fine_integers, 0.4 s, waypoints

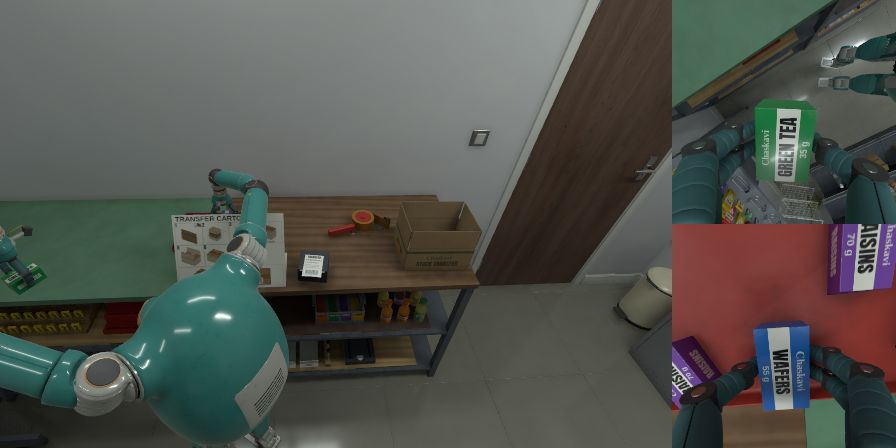R 485 -579 36, 0 1 -100, 86 51 1, 42, tips 0 -30 145, 12 29 146, -12 30 146. L 494 153 344, -1 1 -100, -100 -1 1, 47, tips 0 32 145, 12 -32 147, -12 -32 146. Base. Camera -560 301 1135, 34 -67 -66, -87 -49 4
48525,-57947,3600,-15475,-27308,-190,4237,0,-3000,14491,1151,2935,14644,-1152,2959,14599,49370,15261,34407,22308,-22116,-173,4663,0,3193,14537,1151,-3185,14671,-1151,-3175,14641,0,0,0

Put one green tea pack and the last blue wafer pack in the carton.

48484,-57305,13125,-15362,-27369,-184,2762,0,-1886,14231,1152,2048,14460,-1151,2076,14420,46518,19220,30897,23300,-21089,-160,3232,0,2081,14315,1152,-2336,14462,-1152,-2194,14449,-3,42,-10
